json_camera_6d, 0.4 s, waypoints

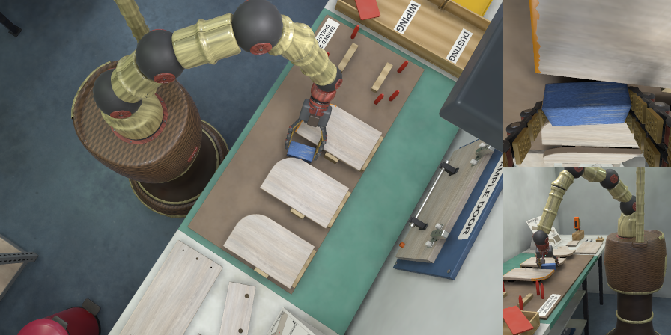R 174 -64 1386, -20 74 65, 95 31 -5, 89. Base. Camera 1417, 0 -18 -98
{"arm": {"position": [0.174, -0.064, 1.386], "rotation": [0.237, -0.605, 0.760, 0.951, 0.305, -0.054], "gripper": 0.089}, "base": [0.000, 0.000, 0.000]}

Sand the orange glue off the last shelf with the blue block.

{"arm": {"position": [0.146, -0.078, 1.387], "rotation": [0.265, -0.590, 0.762, 0.940, 0.333, -0.070], "gripper": 0.075}, "base": [0.000, 0.000, 0.000]}
